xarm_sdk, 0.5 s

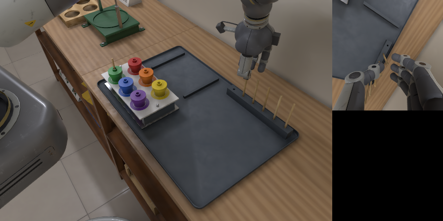R 703 -159 154, 20 3 -98, 97 16 20, 15, tips 0 -21 176, 30 18 178, 0 18 178, -30 19 178. Camera 50 -412 690, 50 47 -73, 63 -77 -6
arm.set_servo_cartesian([703.4, -159.0, 154.0, 168.6, 0.2, 99.1])
arm.set_gripper_position(86)
arm.move_thumb(0.0, -20.7, 175.9)
arm.move_index(30.3, 18.5, 178.0)
arm.move_middle(0.0, 18.1, 178.0)
arm.move_ring(-30.3, 18.9, 177.8)

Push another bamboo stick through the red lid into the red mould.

arm.set_servo_cartesian([703.2, -154.9, 133.7, 168.5, 0.2, 99.2])
arm.set_gripper_position(85)
arm.move_thumb(0.0, -20.0, 175.7)
arm.move_index(30.3, 18.2, 178.1)
arm.move_middle(0.0, 18.2, 178.0)
arm.move_ring(-30.3, 19.0, 177.8)
